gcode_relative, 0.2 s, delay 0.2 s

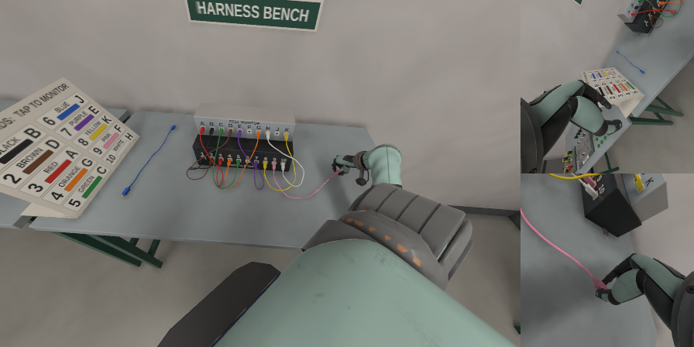R 198 -598 48, 0 -20 -98, 100 -6 1, 2, tips 12 29 104, 13 50 105, 5 37 58. L 497 331 351, 18 18 -97, -72 70 -1, 15, tips 13 -20 104, 13 -59 105, 5 -36 62. Base. Head -41 48. Camera 88 -52 569, 45 -44 -78, -66 -75 5

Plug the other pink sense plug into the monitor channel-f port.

T1 G91 G1 X25.3 Y20.9 Z43.3 A-0.1 B0.1 C5.4 S0.3
T1 M100 (thumb) 0.0 2.9 -1.0
T1 M100 (index) 0.2 -2.3 -1.7
T1 M100 (middle) 0.0 0.0 -1.0
T2 G91 G1 X0.0 Y0.0 Z0.0 A0.0 B0.0 C0.0 S15.2
